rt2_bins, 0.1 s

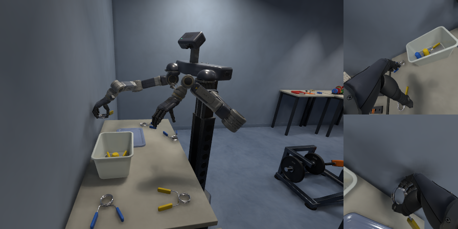R 641 -168 217, -4 -10 -99, 96 -27 -1, 49, tips 16 14 125, 22 77 125, 4 78 126, -13 72 122, -28 73 109. L 398 300 322, 0 0 -100, -100 -1 0, 96, tips 15 12 123, 21 -106 124, 4 -106 125, -13 -107 122, -28 -104 102. Base. Camera 792 1070 685, -46 -82 -35, -88 47 6

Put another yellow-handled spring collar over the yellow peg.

0 129 129 129 128 128 128 165 128 128 128 128 128 128 128 128 128 128 128 128 128 128 128 128 128 128 128 128 128 0 128 128 128 128 128 128 128 128 128 128 128 128 128 128 128 128 128 128
